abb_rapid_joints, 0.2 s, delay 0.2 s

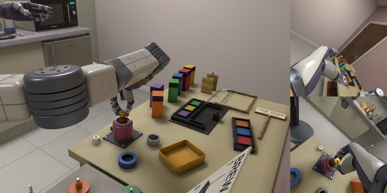R joints 102 62 -104 67 134 -88 -89, 548 -403 101, 0 0 -100, -5 100 0, 16, tips 14 30 124, 24 61 126, 6 61 125, -10 43 56, -22 42 51. L joints 57 16 -15 116 42 -75 92, 587 49 385, 28 -94 -17, -96 -27 -6, 96, tips 15 12 123, 21 -106 124, 4 -106 125, -13 -107 122, -28 -104 102. Torso joints 590. Camera 30 -847 471, 75 51 -42, 57 -82 2
T_ROB_R: MoveAbsJ [101.7,61.6,-104.1,67.2,133.7,-87.5,-89.1], vmax, fine, tool0;
T_ROB_R: g_MoveTo 15.9;
T_ROB_R: Set_thumb [14.2,30.3,124.1];
T_ROB_R: Set_index [24.3,61.0,126.1];
T_ROB_R: Set_middle [5.8,61.5,125.0];
T_ROB_R: Set_ring [-9.8,42.5,55.8];
T_ROB_R: Set_little [-22.0,41.7,50.9];
T_ROB_L: MoveAbsJ [56.8,16.3,-15.3,115.9,42.2,-75.1,91.6], vmax, fine, tool0;
T_ROB_L: g_MoveTo 96.0;
T_ROB_L: Set_thumb [15.0,12.0,123.1];
T_ROB_L: Set_index [21.1,-105.6,124.2];
T_ROB_L: Set_middle [4.0,-106.2,125.3];
T_ROB_L: Set_ring [-12.6,-106.9,121.5];
T_ROB_L: Set_little [-28.2,-104.4,102.2];
Set_torso [589.9];

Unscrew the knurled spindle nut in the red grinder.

T_ROB_R: MoveAbsJ [100.9,45.1,-108.4,50.7,127.2,-114.7,-136.0], vmax, fine, tool0;
T_ROB_R: g_MoveTo 1.0;
T_ROB_R: Set_thumb [16.8,47.4,118.9];
T_ROB_R: Set_index [22.1,49.5,122.0];
T_ROB_R: Set_middle [5.7,54.6,122.0];
T_ROB_R: Set_ring [-9.9,42.7,55.6];
T_ROB_R: Set_little [-21.7,41.7,50.9];
T_ROB_L: MoveAbsJ [56.8,16.4,-15.2,116.0,42.3,-75.1,91.5], vmax, fine, tool0;
